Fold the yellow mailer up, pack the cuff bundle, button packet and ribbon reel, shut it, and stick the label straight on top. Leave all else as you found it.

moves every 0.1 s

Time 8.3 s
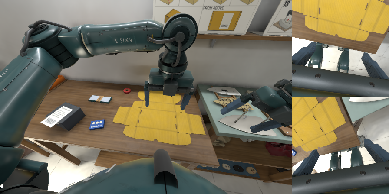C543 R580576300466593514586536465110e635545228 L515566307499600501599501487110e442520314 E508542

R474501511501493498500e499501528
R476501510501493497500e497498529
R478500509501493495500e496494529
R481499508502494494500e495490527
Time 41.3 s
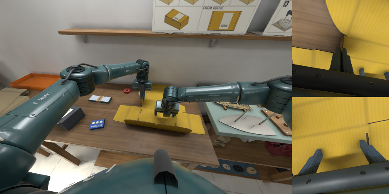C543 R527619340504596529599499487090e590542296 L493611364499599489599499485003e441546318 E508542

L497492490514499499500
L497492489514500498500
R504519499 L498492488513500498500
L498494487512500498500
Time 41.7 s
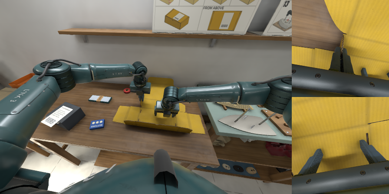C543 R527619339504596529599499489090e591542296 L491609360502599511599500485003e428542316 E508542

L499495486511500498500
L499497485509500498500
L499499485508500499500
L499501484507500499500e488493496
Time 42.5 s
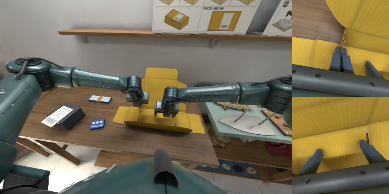C543 R527619339504596529599499489090e591542296 L490609349506591540599500486003e416539313 E508542

L499515489503501499500
L500519492
L500522494
L501523497498500500500
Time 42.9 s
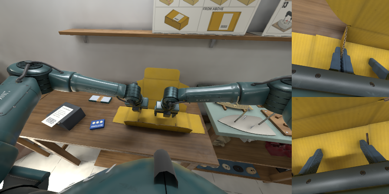C543 R527619340504596529599499489090e591542296 L489613346506589545599500485003e416541313 E508542

L501524498
L501524499
L501523499
L501518499
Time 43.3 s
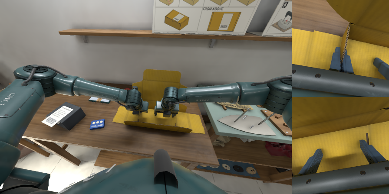C543 R527619340504596529599499489090e591542296 L489618345506589545599501486003e416544313 E508542

hold
hold
R504513499 L500509501498500500490
R502508499 L498507501
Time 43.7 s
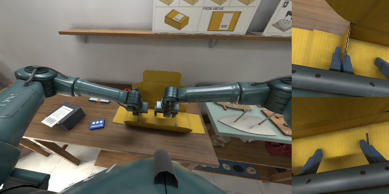C543 R527619339504596529599499489090e590542296 L489619345506589545599501486003e416544313 E508542

R496507501 L492507503
R489506504 L485507506
R483506507 L479507509
R480507508 L476507511
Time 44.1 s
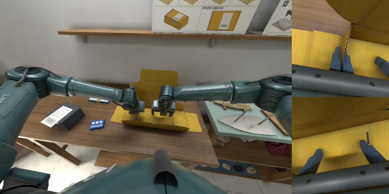C543 R522619341504596528599499488090e586543297 L484618346508590544599499484003e412544311 E508542

R481507508 L476507511
R481507508 L477507510
R481507508 L477507511
R482507507 L478507510
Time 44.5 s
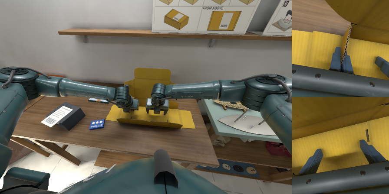C543 R515619344504596528599499488091e579544300 L476619350508590543599499484003e405543308 E508542

R488507505 L484507508500499501500
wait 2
R499507500
L495507502
L496509501
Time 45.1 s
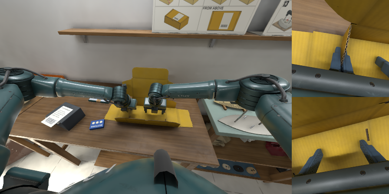C543 R513619345504596528599499488090e576544301 L474619350508590544599499484003e403543306 E508542

L497512500
L497515500502498500500
L497516500505498500500
L497517500507498500500
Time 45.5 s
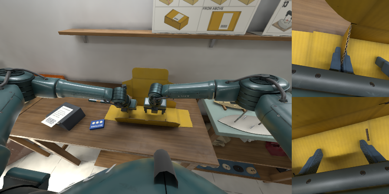C543 R513619345504596528599499488090e576544301 L474619351508588546599500484003e403544307 E508542

L497517500508499500500
L497517500507499500500
L497517500507498500500
L497517501
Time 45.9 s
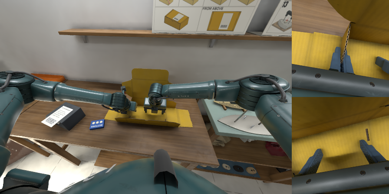C543 R513619345504596528599499488090e576544301 L475619351509583556599500484003e402546306 E508542

L497517502
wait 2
L497518501498499501500
L496520500497499501500
L496521500495499501500
L496521500494499501500
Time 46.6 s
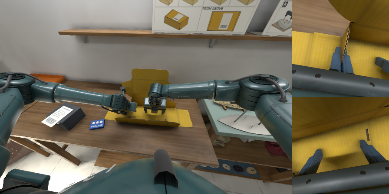C543 R513619346504596528599499488090e576544301 L475618351509582557599500485003e402546306 E508542

L496522500492499502500
L496523500491499502500
L496523500491499502500
L496523499
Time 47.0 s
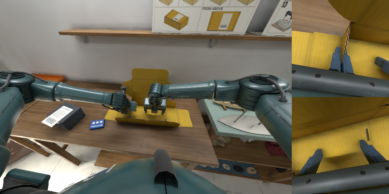C543 R513619346504596529599499488090e576544301 L475619351508584553599500485003e402546306 E508542

hold
hold
R499495498499500501460
R499482495499499502460
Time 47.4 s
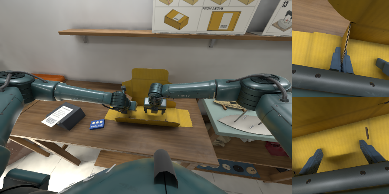C543 R512617344503596528599500488084e576544301 L475618351508584553599500485003e402545306 E508542

R499471491501499505460
R498468485501499506460
R498467482501499507460
R496469482502498507460
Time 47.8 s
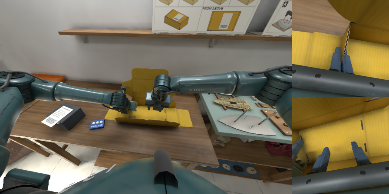C543 R512603337494595531599509490048e584537298 L475618351509584553599500485003e402545306 E508542

R491476479503499510460
R485484476503500513460
R481495475504501514466
R477503475505501515500
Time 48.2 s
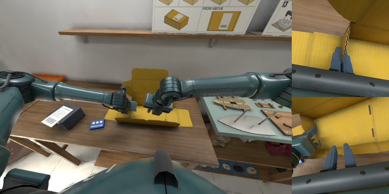C543 R505597326477590537596528491012e591536295 L475619351508584553599500485003e402545306 E508542

R476507475505501516500
R477509477505501516500
R483514484503501511500
R490521491502500506500
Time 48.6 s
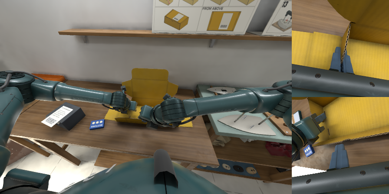C543 R497601318462582543589546492000e593545295 L475619351508584553599500485003e402545306 E508542

R495525497501500503500
R499524502e499513499
R501512511
R501500518
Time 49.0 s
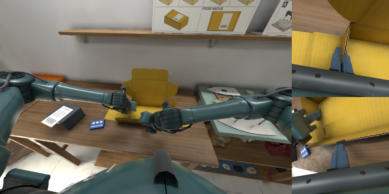C543 R497608319460580544588548493000e592550294 L475619351509584553599500485003e402545306 E508542

R502496522
R502499523
R502505523
R501508521
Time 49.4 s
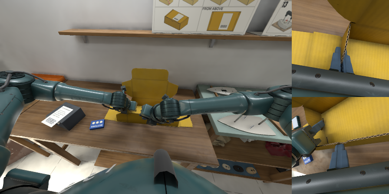C543 R497608328460580544588547493000e592549295 L475619351508584553599500485003e402545306 E508542

R501507514
hold
R500503503
hold
R500503503
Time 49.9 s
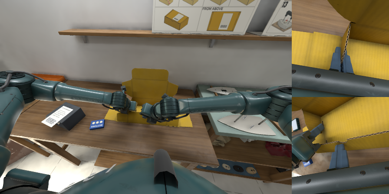C543 R498608330460580544588548493000e592549295 L475619351508584553599500485003e402545306 E508542

R500507506
R501511510
R500513509
R500512506
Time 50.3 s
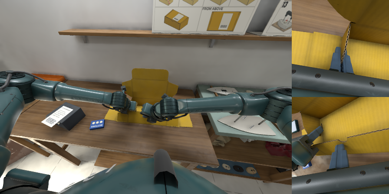C543 R498611332460580544588548493000e592550295 L475619351508584553599500485003e402545306 E508542

R500511504
R500512504
R500512503
hold
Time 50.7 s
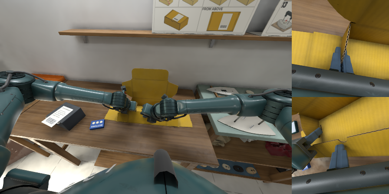C543 R498612334460580545588548494000e592551295 L474619351508584553599500485003e402545306 E508542

hold
hold
hold
hold
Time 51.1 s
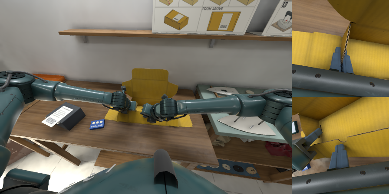C543 R498612334460580545588548494000e592552295 L475619351508584553599500485003e402545306 E508542

hold
hold
hold
hold
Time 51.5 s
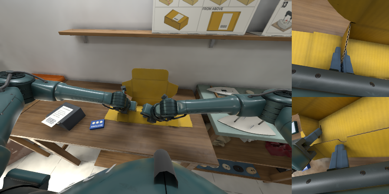C543 R498612334460580545588548494000e592552295 L475619351508584553599500485003e402545306 E508542

hold
hold
hold
hold
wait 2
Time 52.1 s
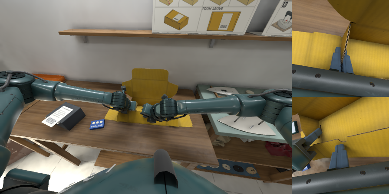C543 R498612334460580545588548494000e591552295 L475619351508584553599500485003e402545306 E508542

hold
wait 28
R499499496
R500489493
R502482492
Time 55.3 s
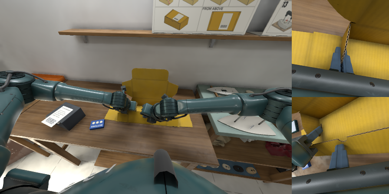C543 R498610331460580544588547493000e592550295 L475619351508584553599500485003e402545306 E508542

R505478493
R509477491
R515477492498500499540
R523481499495501495540
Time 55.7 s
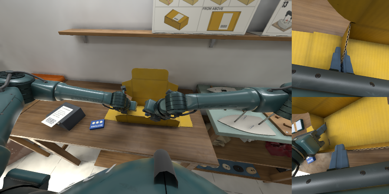C543 R502600327461581544588547492002e597544292 L475619351508584553599500485003e402545306 E508542

R529487507492502490540
R534493515488502485540
R534498518486502483540
R521501513490502488500
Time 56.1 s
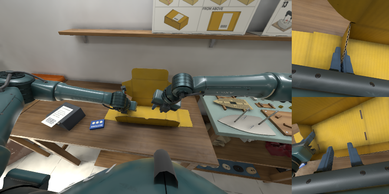C543 R515595331478592531595528484038e598534291 L475619351508584553599500485003e402545306 E508542

R507502506
hold
hold
hold
hold
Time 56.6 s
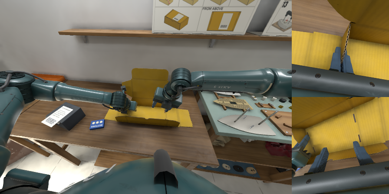C543 R517595332482594529595524482060e597533292 L475619351508584553599500485003e402545306 E508542

R500502503
R499503504
R499504504
hold
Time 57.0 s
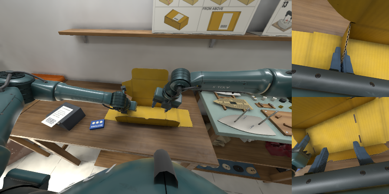C543 R517596333482594529595524482060e597534292 L475619351508584553599500485003e402545306 E508542

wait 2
L496522498496499501500
L496521496498499501500
L495520496500499501500
L496520496501499501500
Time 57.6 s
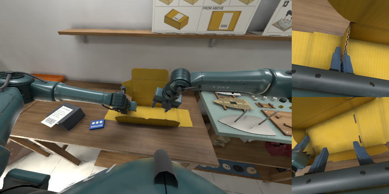C543 R517596333482594529595524482060e597534292 L474619350509584554599500485003e402545306 E508542

L496519496503499501500
L496519496504499501500
L496518496503500500500
L496518497
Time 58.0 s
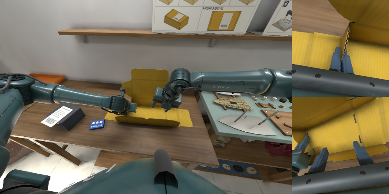C543 R517596333482594529595524482060e597534292 L474618350509580559599500485003e401547305 E508542

hold
hold
R515502511496510502540
R529503519491520505500
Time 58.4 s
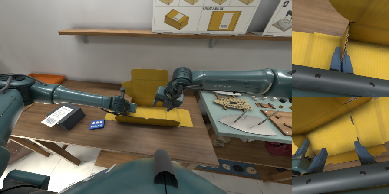C543 R521596335483595527593525472070e598534291 L475618351510580560599500484003e401547305 E508542

R532503516488528510500e520505487
R526502509488532513500e520505486
R522502504489535515500e521506484
R521502502489535516500
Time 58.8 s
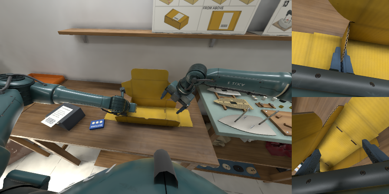C543 R532596338475594521563533429100e606536285 L475618351510579560599500484003e401547305 E508542

R520502502488535516500
R519501502488534515500
R520501503489535515500
R520502504489534515500
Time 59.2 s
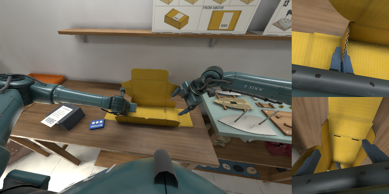C543 R541596339464591522512528405100e615540277 L475618351510579560599500484003e401547305 E508542

R515505510491528513500
R509510516493522510500
R499518517496512506500
R491526515 L495519497
